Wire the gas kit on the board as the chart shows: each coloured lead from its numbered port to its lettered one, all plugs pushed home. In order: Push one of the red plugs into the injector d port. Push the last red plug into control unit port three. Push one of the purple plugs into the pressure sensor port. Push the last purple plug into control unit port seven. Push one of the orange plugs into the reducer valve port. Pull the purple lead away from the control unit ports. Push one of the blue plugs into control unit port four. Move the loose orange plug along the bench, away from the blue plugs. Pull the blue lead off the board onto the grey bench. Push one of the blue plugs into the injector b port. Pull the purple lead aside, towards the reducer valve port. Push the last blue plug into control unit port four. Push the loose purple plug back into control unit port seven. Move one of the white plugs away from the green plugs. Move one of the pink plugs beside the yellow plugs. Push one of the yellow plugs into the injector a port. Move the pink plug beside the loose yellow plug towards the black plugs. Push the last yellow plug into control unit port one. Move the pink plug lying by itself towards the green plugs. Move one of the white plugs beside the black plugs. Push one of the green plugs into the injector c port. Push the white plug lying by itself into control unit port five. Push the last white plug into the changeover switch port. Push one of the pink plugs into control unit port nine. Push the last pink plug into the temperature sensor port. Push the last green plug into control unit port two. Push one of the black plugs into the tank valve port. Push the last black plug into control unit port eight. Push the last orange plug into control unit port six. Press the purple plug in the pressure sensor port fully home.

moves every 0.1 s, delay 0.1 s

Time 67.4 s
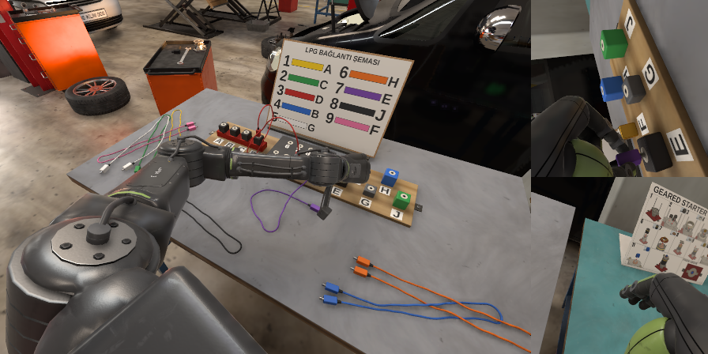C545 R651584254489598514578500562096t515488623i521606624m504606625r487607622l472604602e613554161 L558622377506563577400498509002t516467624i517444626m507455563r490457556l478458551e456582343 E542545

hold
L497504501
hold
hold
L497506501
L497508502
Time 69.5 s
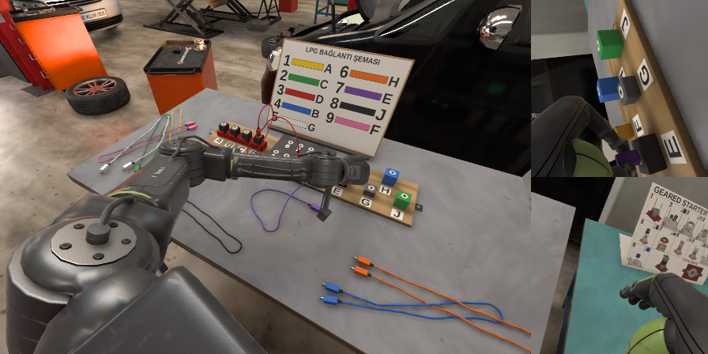C545 R651584254489598514578500562096t515488623i521606624m504606625r487607622l472604602e614554161 L558623377506564577400498509002t516467624i516444626m507455563r490457556l478458551e456582343 E542545

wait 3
Lt502485495i503516494
Lt500501500i500501500
Lt500502500i500498500
Lt500504500i499496500
Lt500506500i499491499m500500502r500501502l500501501
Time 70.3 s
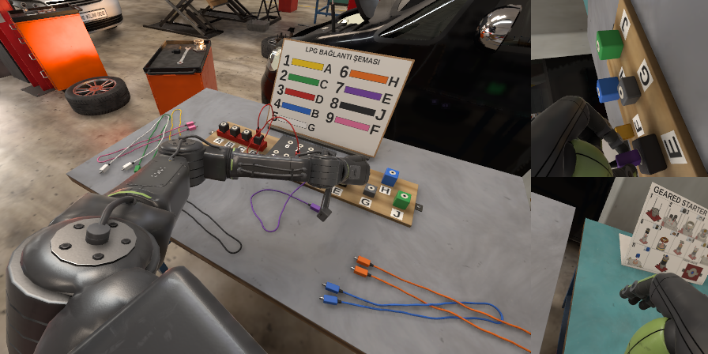C545 R651584253489598514578500562096t515488623i521606624m504606625r487607622l472604602e613554161 L558623377505564577400498509006t516469624i516442626m507455563r490457556l478458551e456582343 E542545

Li499490499m500502506r500500504l501503503
Lt499501500i499494499m500501504r500501505l500501504
Li500499500m500501507r500503505l501502504
Lr500503504l500501506
Lm499500505r500502503
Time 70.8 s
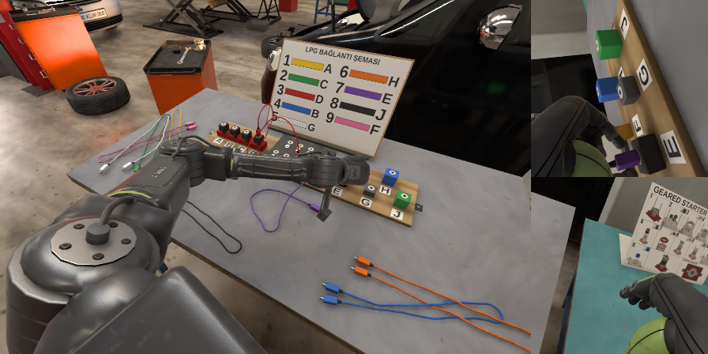C545 R651584253489598514578500562096t515488623i521606624m504606625r487607622l472604602e613554161 L558623377505564577400497509013t515473624i515434625m507457570r490459562l478460555e456582343 E542545

Lr500500502
Lm500500502r500500502
Ll501500501
L498496498r500500502
L498491494
L498483488
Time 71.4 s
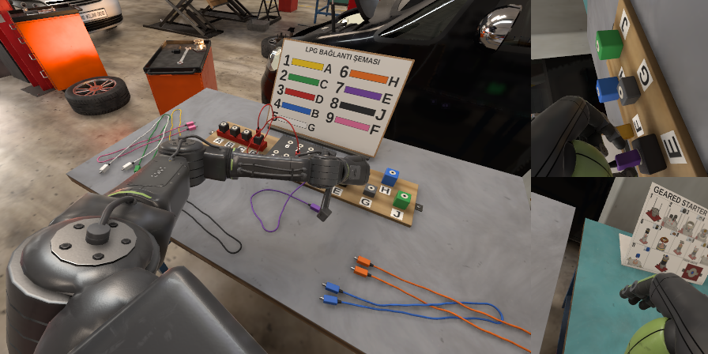C545 R651584253489598514578500562096t515488623i521606624m504606625r487607622l472604602e613554161 L558623376505564577400497509012t515472624i515434625m507457574r490460565l479461560e456582343 E542545

L498474482
L497469480499498500500
L496470480496495500500
L494477483492492500500
L492487489489489500500
